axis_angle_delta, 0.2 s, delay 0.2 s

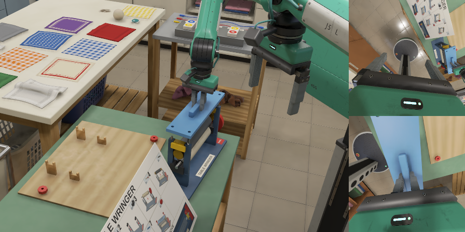R 281 -410 259, 0 0 -100, 57 -82 0, 18. L 421 57 592, 0 0 -100, 0 -100 0, 110. Base. Camera 952 572 999, -42 -72 -55, -87 48 4

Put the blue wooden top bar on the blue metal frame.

right position: 0.0 -0.1 -0.7; rotation: -0.17 -0.99 0.00 0.4; gripper: 0.1
left position: 0.0 0.0 0.0; rotation: -0.72 -0.69 0.06 0.1
base: 0.0 0.0 0.0
